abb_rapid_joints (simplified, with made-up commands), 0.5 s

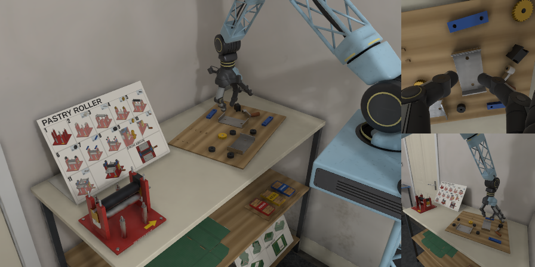R joints 11 49 -12 94 10 38 69, 732 -249 944, -2 -4 -100, -10 -99 5, 33, tips 0 -29 176, 30 122 159, 0 27 178, -30 124 157. Torso joints 614. Camera -66 1014 1707, 51 -68 -52, -80 -60 -1
MoveAbsJ [11.0,48.8,-11.8,94.1,9.9,38.2,69.2], v10, fine, tool0;
g_MoveTo 32.7;
Set_thumb [0.0,-29.2,176.0];
Set_index [30.3,122.4,159.1];
Set_middle [0.0,26.8,178.1];
Set_ring [-30.3,124.2,157.3];
Set_torso [613.5];

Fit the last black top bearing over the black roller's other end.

MoveAbsJ [15.0,55.8,-17.6,83.3,17.2,44.4,86.9], v300, fine, tool0;
g_MoveTo 32.5;
Set_thumb [0.0,-29.1,176.2];
Set_index [30.3,125.3,156.2];
Set_middle [0.0,26.5,177.9];
Set_ring [-30.3,124.4,157.1];
